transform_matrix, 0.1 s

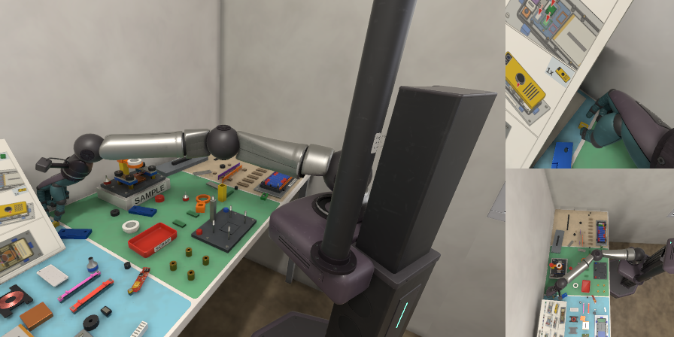R 499 657 38, -17 19 -97, 75 66 0, 11, tips 15 29 125, 15 65 126, 6 43 74, -10 41 66, -21 39 59. Base. Camera -301 518 487, 77 -50 -41, -52 -85 6
matrix: -0.642 0.747 -0.173 0.499 0.723 0.665 0.189 0.657 0.256 -0.004 -0.967 0.038; gripper: 0.011; thumb: 0.015 0.029 0.125; index: 0.015 0.065 0.126; middle: 0.006 0.043 0.074; ring: -0.010 0.041 0.066; little: -0.021 0.039 0.059
base: 0.000 0.000 0.000

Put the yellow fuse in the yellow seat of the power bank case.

matrix: -0.642 0.747 -0.173 0.499 0.723 0.665 0.189 0.657 0.256 -0.004 -0.967 0.021; gripper: 0.010; thumb: 0.015 0.028 0.124; index: 0.015 0.066 0.126; middle: 0.006 0.044 0.074; little: -0.022 0.039 0.059
